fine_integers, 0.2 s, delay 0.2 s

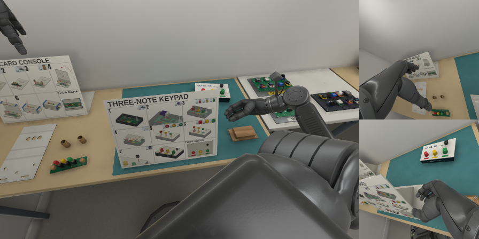R 248 -434 166, 17 89 -43, 77 -39 -50, 31, tips 16 23 124, 22 70 125, 4 69 125, -12 67 122, -27 71 109. L 601 58 466, 0 0 -100, -100 0 0, 96, tips 15 12 123, 21 -106 124, 4 -106 125, -13 -107 122, -28 -104 102. Base. Head -35 52. Camera 54 -46 644, 50 -35 -79, -57 -82 0
24785,-43356,16603,-19342,-8063,-7342,3112,1557,2300,12409,2182,6951,12475,449,6875,12489,-1198,6655,12156,-2733,7108,10936,60091,5781,46645,-22173,22183,-10,9600,1509,1198,12309,2107,-10565,12424,399,-10619,12530,-1252,-10690,12154,-2812,-10439,10221,0,0,0,-6124,9124

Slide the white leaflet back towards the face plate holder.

23979,-45085,16949,-19339,-8070,-7320,4999,1463,1329,12449,2080,7875,12556,451,7815,12531,-1207,8005,12170,-2743,8161,10945,60124,5826,46623,-22177,22181,16,9600,1509,1198,12309,2107,-10565,12424,399,-10619,12530,-1252,-10690,12154,-2812,-10439,10221,-7,3,2,-6121,9124
